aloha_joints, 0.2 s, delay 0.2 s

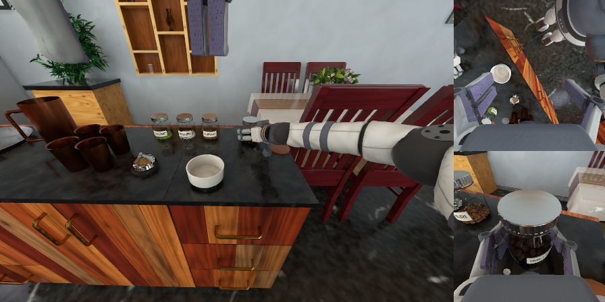R joints 113 20 61 63 -137 -17 73, 719 -86 37, 85 32 -42, 36 -93 0, 77. L joints 162 16 90 74 -38 -116 -47, 275 57 334, 0 0 -100, -88 47 0, 120. Torso joints 415. Camera 124 2 340, 83 2 -56, 2 -100 0
[2.820, 0.272, 1.562, 1.292, -0.659, -2.018, -0.823, 1.00, 1.973, 0.352, 1.070, 1.106, -2.399, -0.295, 1.279, 0.64, 0.415]

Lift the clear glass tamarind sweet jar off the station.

[2.768, 0.306, 1.561, 1.319, -0.739, -1.953, -0.941, 0.81, 2.105, 0.353, 0.943, 1.198, -2.197, -0.300, 1.192, 0.50, 0.415]
